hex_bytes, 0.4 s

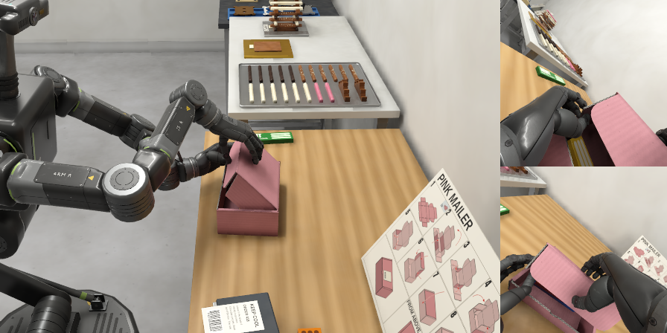R -26 735 1201, 10 99 1, 99 -10 8, 53, tips 15 17 126, 21 85 126, 4 84 125, -13 85 121, -27 87 110. L -20 795 1304, 98 -2 -22, -22 5 -97, 0, tips 19 -47 119, 23 -61 122, 3 -60 120, -12 -75 121, -28 -77 109. Base. Camera 896, 0 54 84, 100 0 0

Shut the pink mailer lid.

8008008008008008009BD800800800800800800800800800800800800800800800800800800800800800B617DD88682D7EA7E281980A7EE81A800800800800800800800800800
